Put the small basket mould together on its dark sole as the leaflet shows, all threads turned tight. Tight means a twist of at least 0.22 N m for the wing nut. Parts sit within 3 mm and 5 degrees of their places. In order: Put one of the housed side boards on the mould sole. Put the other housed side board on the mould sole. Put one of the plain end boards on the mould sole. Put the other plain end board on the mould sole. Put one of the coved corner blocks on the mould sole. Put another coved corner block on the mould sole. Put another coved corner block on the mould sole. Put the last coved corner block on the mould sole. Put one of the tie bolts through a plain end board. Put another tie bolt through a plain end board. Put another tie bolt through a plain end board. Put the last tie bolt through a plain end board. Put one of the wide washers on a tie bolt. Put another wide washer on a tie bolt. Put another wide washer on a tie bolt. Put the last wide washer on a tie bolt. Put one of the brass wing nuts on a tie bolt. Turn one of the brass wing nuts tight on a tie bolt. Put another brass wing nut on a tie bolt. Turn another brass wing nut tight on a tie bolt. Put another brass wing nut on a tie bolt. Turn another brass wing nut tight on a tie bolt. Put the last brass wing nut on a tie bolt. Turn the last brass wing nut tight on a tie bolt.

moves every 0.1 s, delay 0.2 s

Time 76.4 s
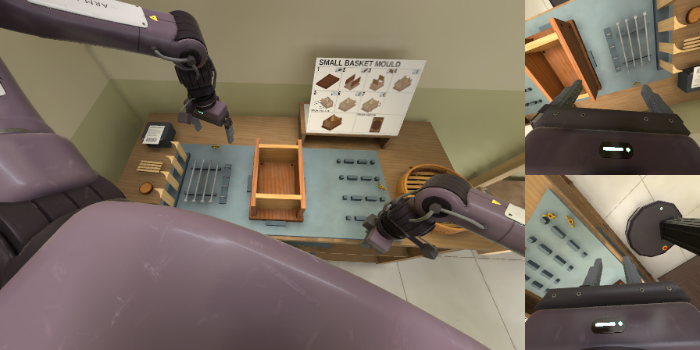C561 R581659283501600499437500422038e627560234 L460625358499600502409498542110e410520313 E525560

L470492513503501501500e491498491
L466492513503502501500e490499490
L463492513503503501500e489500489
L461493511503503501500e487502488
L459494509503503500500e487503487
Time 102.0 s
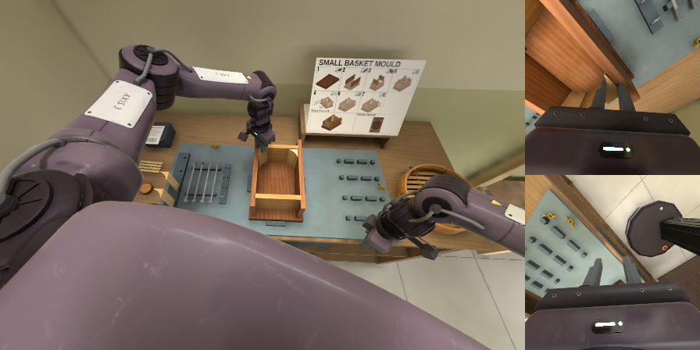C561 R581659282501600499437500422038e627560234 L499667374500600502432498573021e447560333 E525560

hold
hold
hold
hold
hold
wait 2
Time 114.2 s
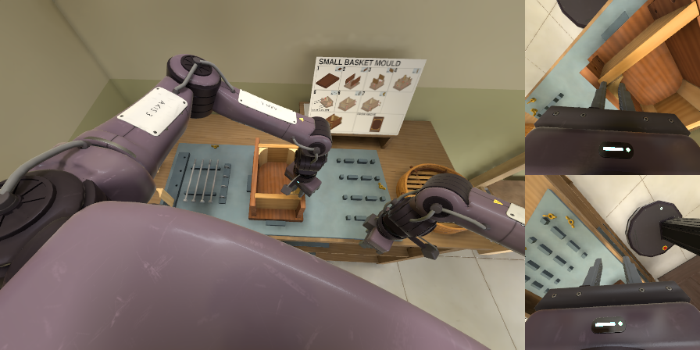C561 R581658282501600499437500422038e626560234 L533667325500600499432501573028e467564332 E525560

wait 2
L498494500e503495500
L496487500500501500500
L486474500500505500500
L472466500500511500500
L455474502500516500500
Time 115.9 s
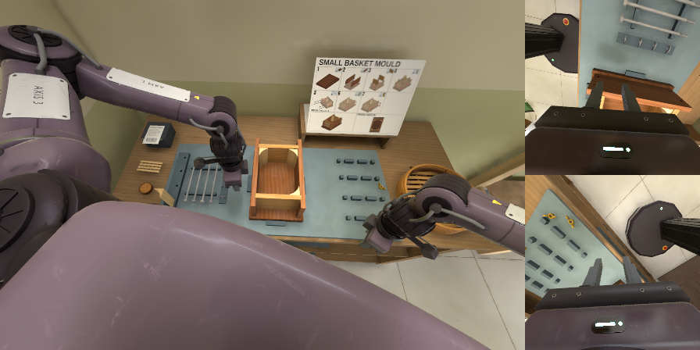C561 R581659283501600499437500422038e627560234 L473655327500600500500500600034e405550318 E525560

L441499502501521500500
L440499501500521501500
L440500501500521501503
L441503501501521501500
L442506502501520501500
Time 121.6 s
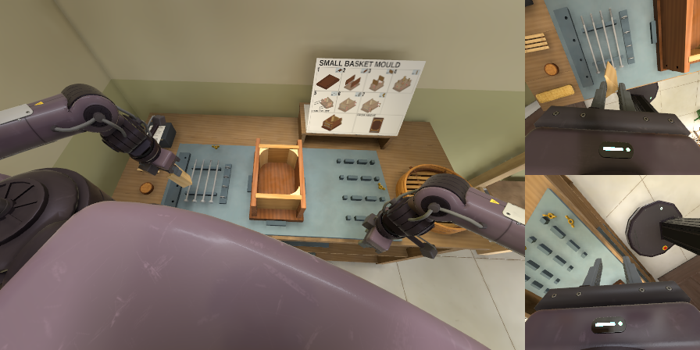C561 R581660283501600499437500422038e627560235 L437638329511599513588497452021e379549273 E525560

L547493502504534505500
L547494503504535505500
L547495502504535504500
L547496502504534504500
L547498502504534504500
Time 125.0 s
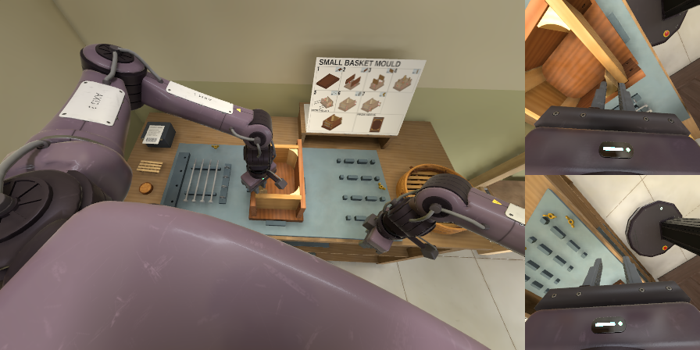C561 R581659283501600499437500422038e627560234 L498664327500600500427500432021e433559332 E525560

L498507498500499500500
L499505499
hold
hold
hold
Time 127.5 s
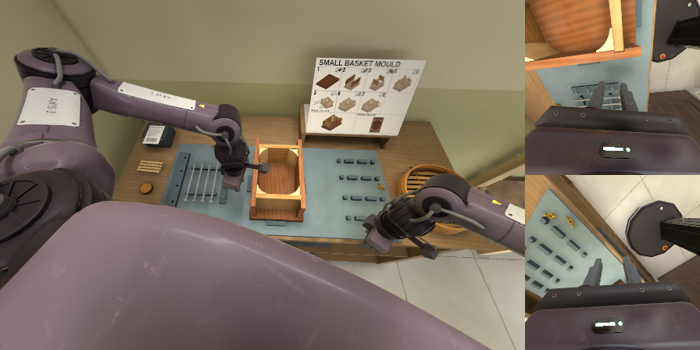C561 R581659283501600499437500422038e627560234 L477658327500600506487506401028e409556321 E525560

R498499501500501500500 L468509502503468497500
R490500512500506500500 L470513501503468497500
R481502525500512500500 L473517501503468496500
R471503538500518500500 L476522502503468495500
R465503546501522500497 L478525502504468495500
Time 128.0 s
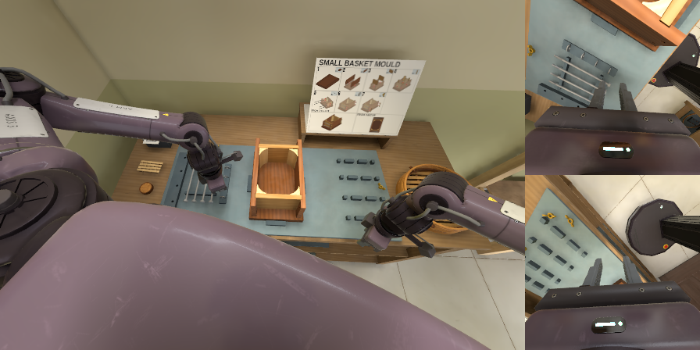C561 R578659287501600499432500427038e624562242 L460664329500599512548511413025e395557309 E525560

R462503549501523500500e467506552 L481527501504468495500
R463503549501523500500e462500551 L484528501503468494500
R464502549501523500500e458502546 L488529500503469494500
R463502548501524500500e454509540 L490528499504470494500
R463502548501524501500e451510535 L493524499503474494500
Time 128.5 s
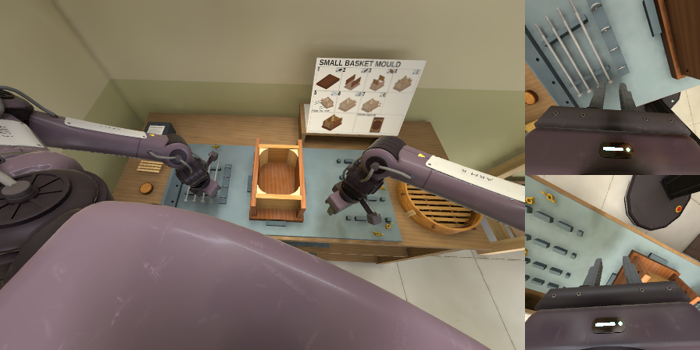C561 R559662312500600499408500460035e606565267 L450679329500598518590507457025e394560305 E525560

R465503546501522501500e448508531 L495518499502480495500
R473502536501518500500 L497511499502488497500
R481501524501512500500 L498505498501494499500
R491500513501507500500 L500501498500497499500
R497499504
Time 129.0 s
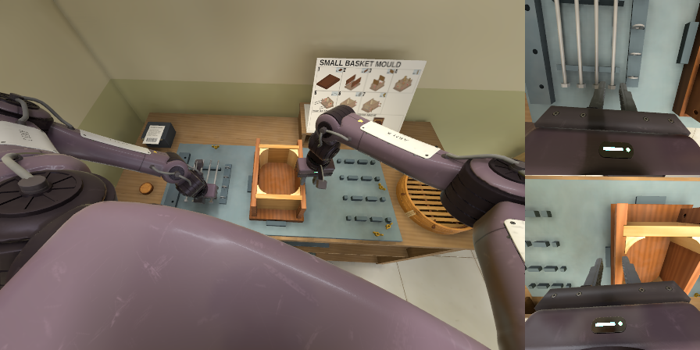C561 R541663336500600499400500499035e582569281 L447690329501597522600501494025e396563305 E525560

hold
R501499499
L500500499
hold
hold
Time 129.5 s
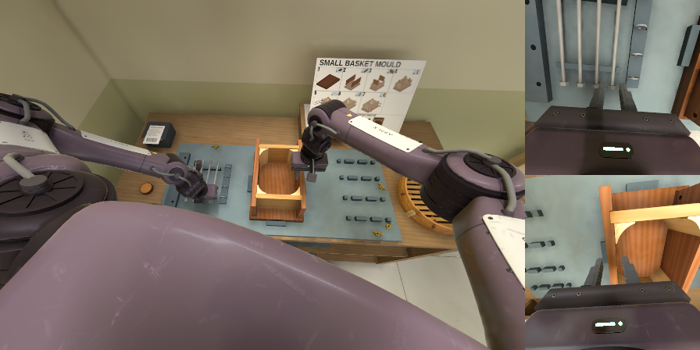C561 R539663339500600500400500503035e579569282 L446690329501598522600500496025e395564306 E525560

hold
hold
hold
R501499498
R502499498 L501499498
hold
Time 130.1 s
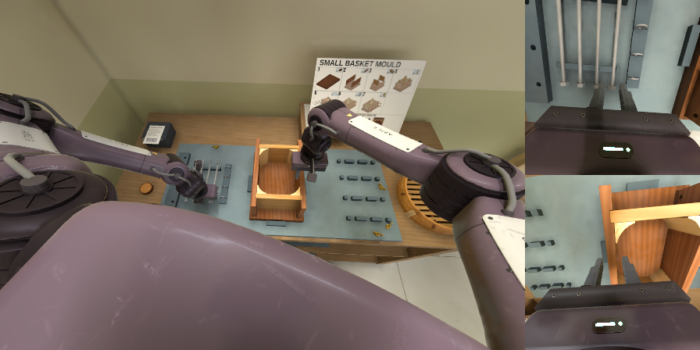C561 R539663339500600500400500503035e580569282 L446690329501598522600500496025e395564305 E525560

L501499499
R500499498 L501499499
hold
R500504498 L501506501501499500500
R501513498 L501520504
R501519498500501501500 L501526505e518515515
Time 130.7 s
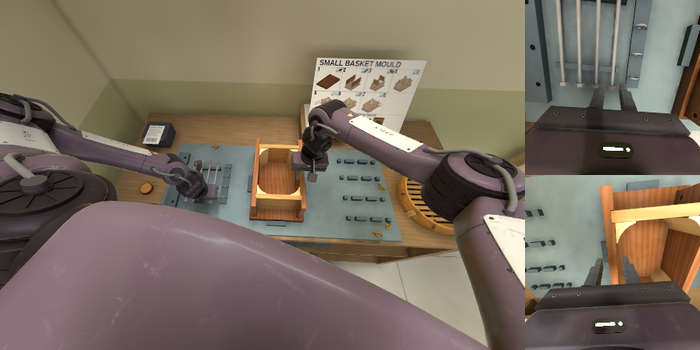C561 R539664339500600500400500503035e580570282 L447691330501597523600500496025e396564306 E525560

R501520498 L501520504
R501519498500500500500 L501511502
R500514498 L500504499
R499508497
R501502498
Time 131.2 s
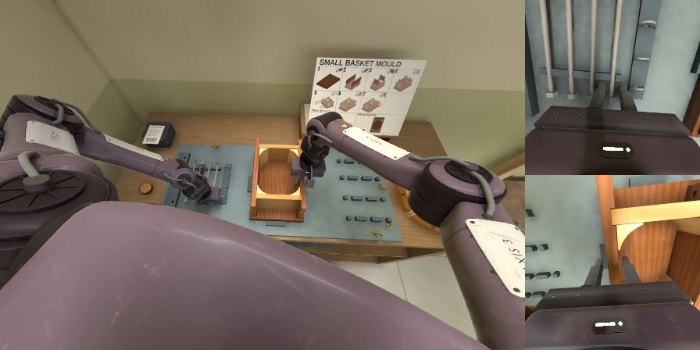C561 R539674338499600500400499504035e576575281 L447700332501597523600500497025e402569310 E525560

hold
hold
R501499498500500500465 L501499499500500500475
R500499498
hold
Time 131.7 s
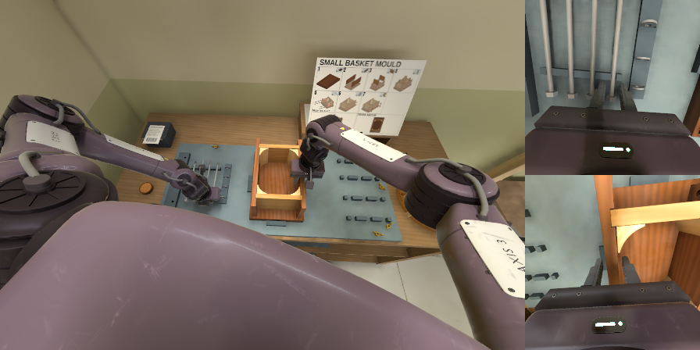C561 R539675338499600500400499504035e576575281 L447700332501597523600500497025e402569310 E525560

hold
hold
hold
hold
hold
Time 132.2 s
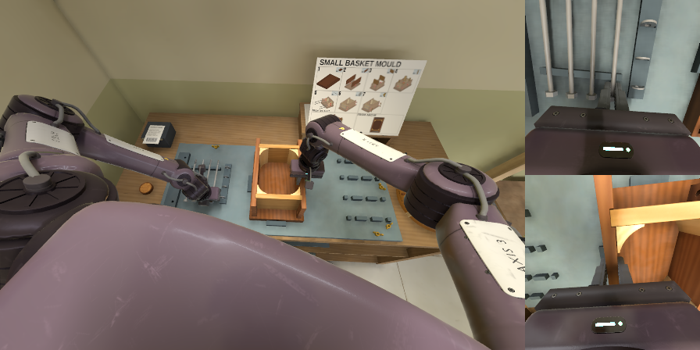C561 R539675338500600500400500504018e576575281 L447700332501597523600500497006e402569310 E525560

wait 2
L500496499
L500490499500501501500
L500477503500508501500
L500468508498517501500
L498469519497525502500
L496477529497530502500
L494487537498531501500
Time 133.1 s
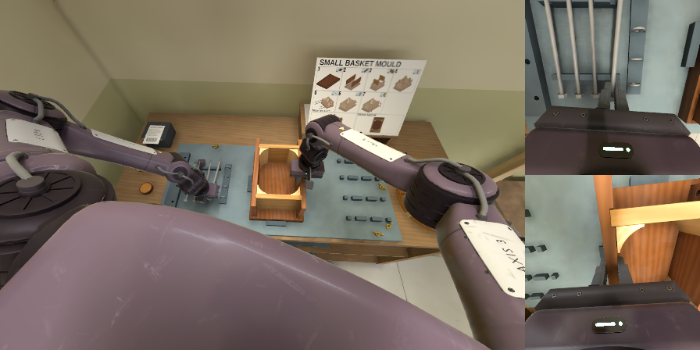C561 R539675338500600500400500504018e576575281 L447690335503598520598501479006e396562307 E525560

L494494540498532500500
L494498540499532500500
L493498541500532500500e519501519
L493498540500532499500
L494498541501532498500
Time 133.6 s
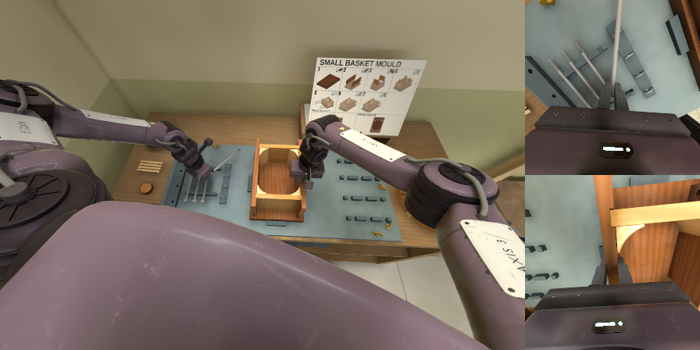C561 R539675338500600500400500504018e576575281 L443686356512599511568500427006e401560312 E525560

L493502540501531498500
L494504540502531498500
L497508536502529497500
L501511531502524497500
L508509519502514499500
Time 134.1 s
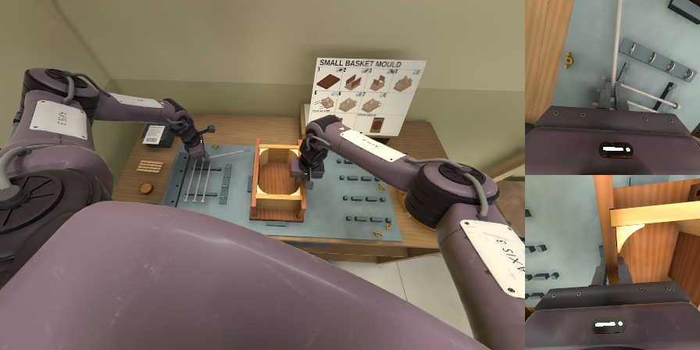C561 R539675338500600500400500504018e576575281 L439687378520598502515499401006e418566323 E525560

L512505509
L510502502
L506499499
L503498498500500499500
hold
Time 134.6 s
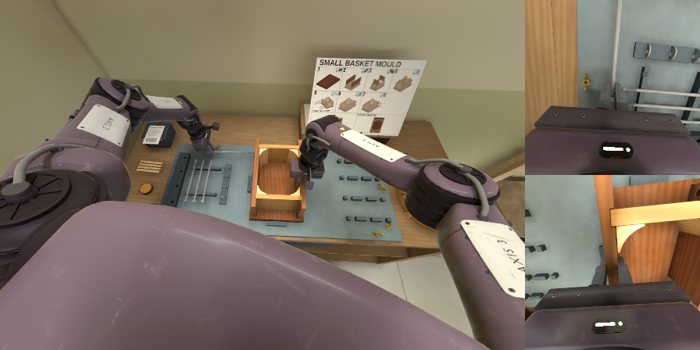C561 R539675338500600500400500504018e576575281 L443692386522598500497501400006e427572326 E525560

hold
hold
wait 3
L500497497
hold
hold
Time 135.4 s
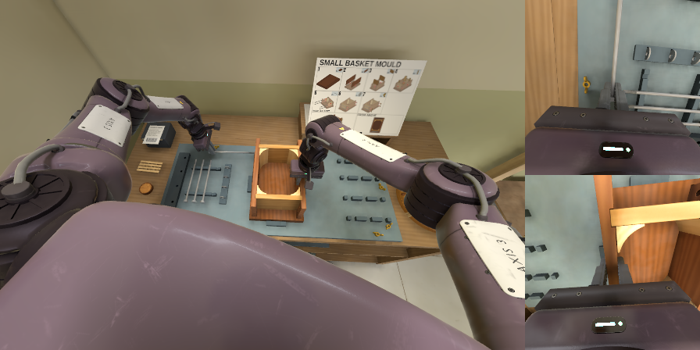C561 R539675338500600500400500504018e576575281 L443692386523597500497501400006e427572326 E525560

hold
L503498497
L506498497
L506498497
L506498497
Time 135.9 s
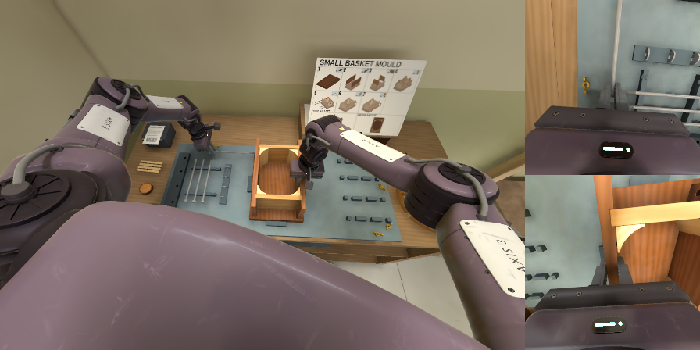C561 R539675338500600500400500504018e576575281 L444692386522597500497501400006e427572326 E525560

L505498498
L505498498
hold
hold
hold
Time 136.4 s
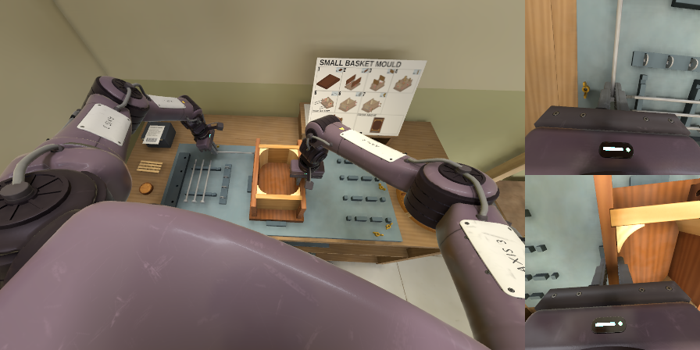C561 R539675338500600500400500504018e576575281 L447692386522597500497501400006e428572326 E525560

L505498498
L511498497
L525498496
L537498496
L543498496
L543498496
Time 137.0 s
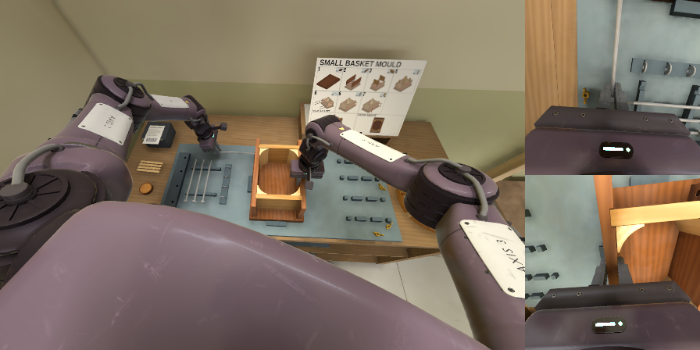C561 R539675338500600500400500504018e576575281 L455692385523597500497501400006e431571327 E525560

L543498496
L542498496
L537498496
L531499497
L523499497
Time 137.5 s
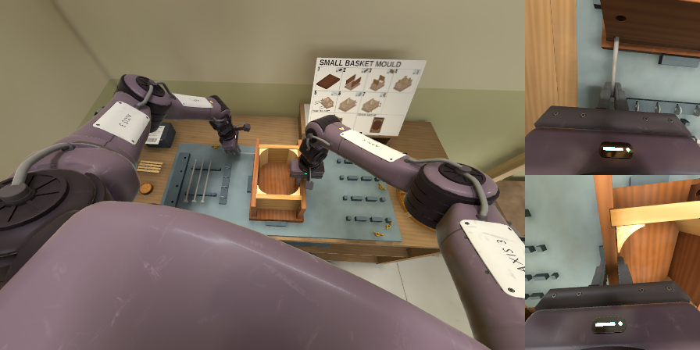C561 R539675338500600500400500504018e576575281 L477692385522597500497501400006e442573329 E525560

L517498497
L511498497
L507498498
hold
L501498498
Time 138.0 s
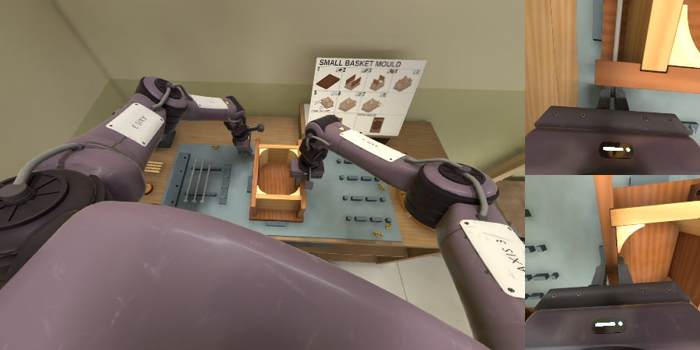C561 R539675338500600500400500504018e575575281 L487692384522597500497501400006e447574330 E525560

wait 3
L502498497
L504498497
L505498498
L505498498
L505498497
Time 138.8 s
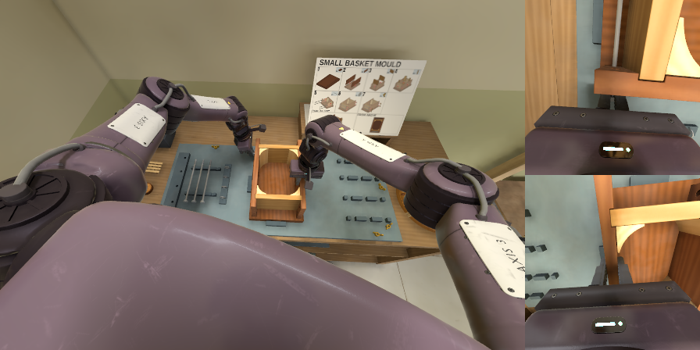C561 R539675338500600500400500504018e575575281 L489692384522597500497501400006e448574330 E525560

L505498497
hold
hold
hold
L500498498500500500522
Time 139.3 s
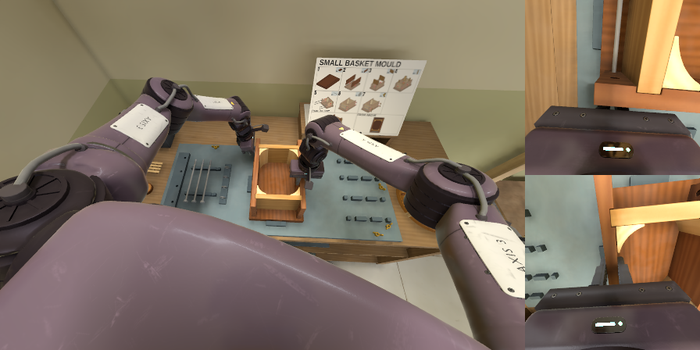C561 R539675338500600500400500504018e575575281 L491692384522597500497501400006e450574330 E525560

hold
hold
hold
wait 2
L495499498
L486499498
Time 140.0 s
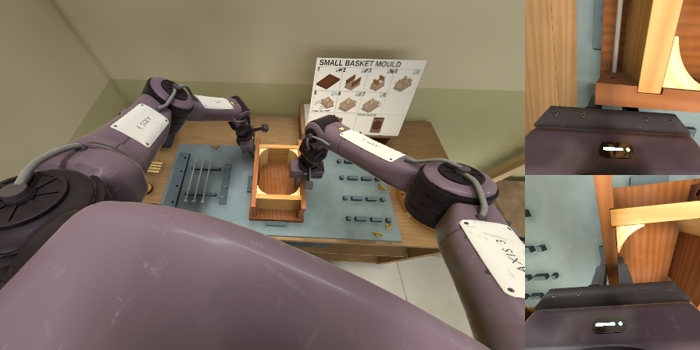C561 R539675338500600500400500504018e575575281 L491692384522597500497500400028e450574330 E525560

L478499499
L477498499
L482498499
hold
L499498498
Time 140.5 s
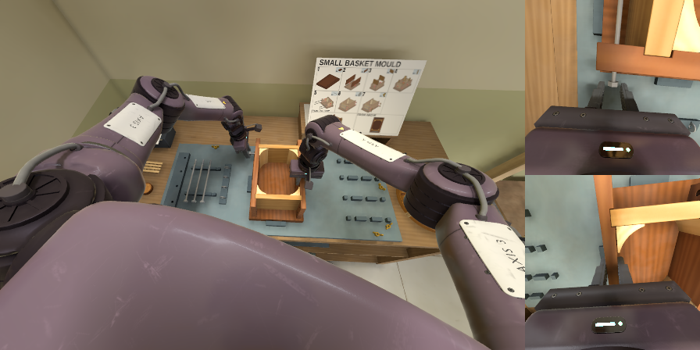C561 R539675338500600500400500504018e575575281 L482692384523597500497501400028e443573330 E525560

L500498498500500500472
hold
hold
hold
hold
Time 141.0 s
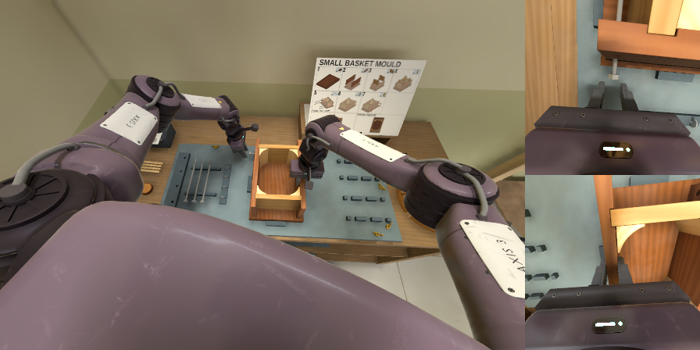C561 R539675338500600500400500504018e575575281 L481692385523597500497500400028e443573330 E525560

hold
hold
hold
L502499497
L510499497
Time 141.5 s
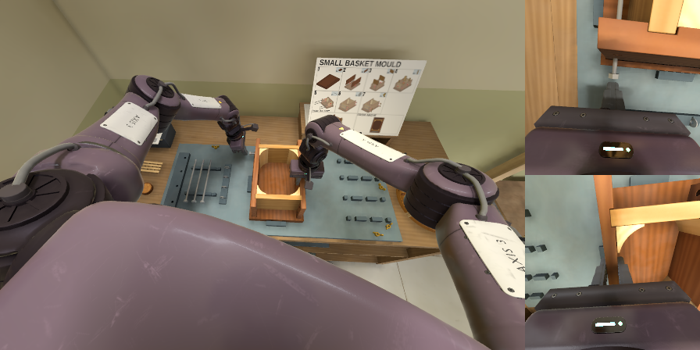C561 R539675338500600500400500504018e576575281 L481692385523597500497500400000e443573330 E525560

L518499497
L520498497
L516498497
L509498498
hold
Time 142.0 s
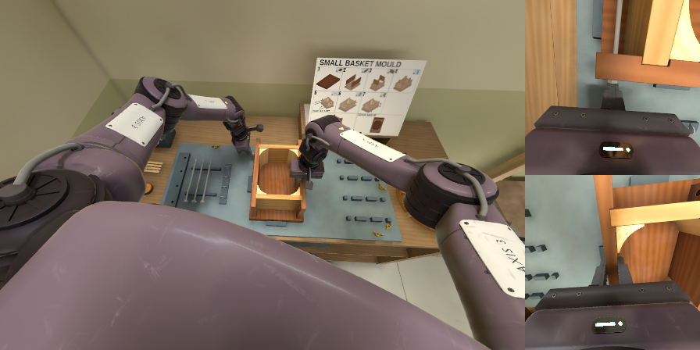C561 R539675338500600500400500504018e576575281 L488692384523597499497500400000e448574330 E525560

hold
L494497498
L487495496500499501500
L481495489499491502500
L477497479499482502510e465497496
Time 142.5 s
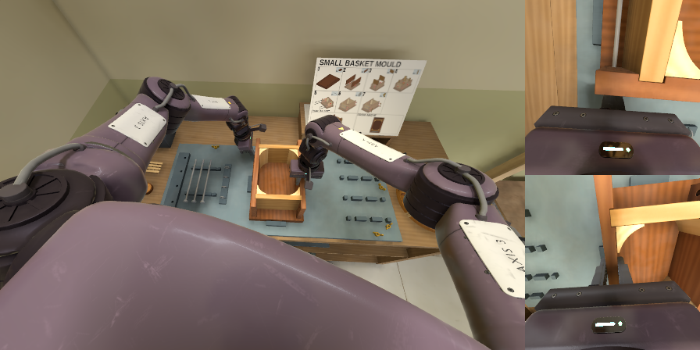C561 R539675338500600500400500504018e575575281 L487691384522597500497500400000e446573330 E525560

L469498468499474503507
L464498460499469503511
L464498457499467503500
L465498456499466502508
L465498457500466501500
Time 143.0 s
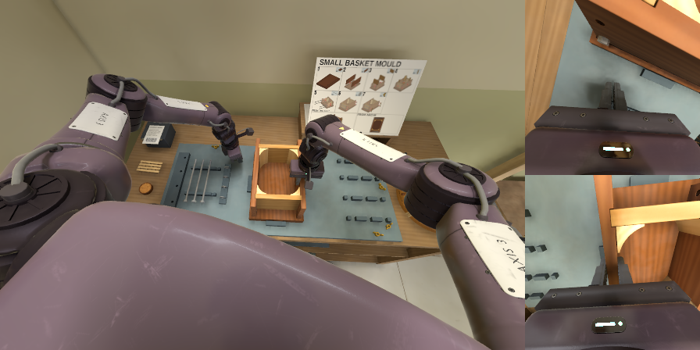C561 R539675338500600500400500504018e576575281 L472690369516598506539499408005e420569323 E525560

L464499457501466501507
L464499457501466500500
L464499457502466500500
L465499458503467499500
L468498461503470498500
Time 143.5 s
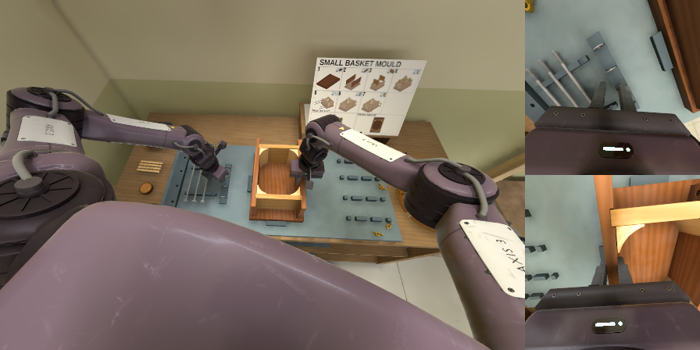C561 R539675338500600500400500504018e576575281 L452690346508599515587501451023e399566309 E525560

L475498470502477499500
L484499479501484499500
L491500488501491499500
L495500493501496500500
L498499496500498500500
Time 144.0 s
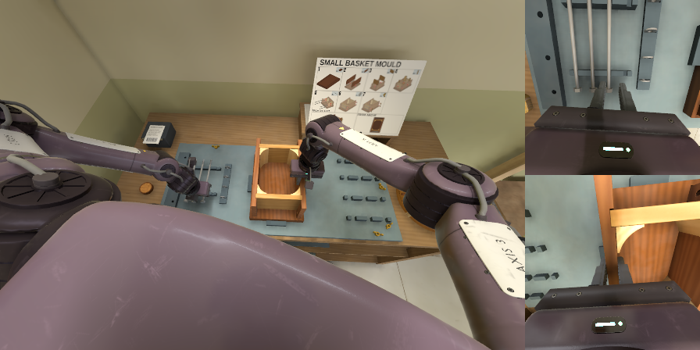C561 R539675338500600500400500504018e576575281 L439689330501598521600500494023e391562300 E525560

L499499497500499500500
hold
hold
hold
hold
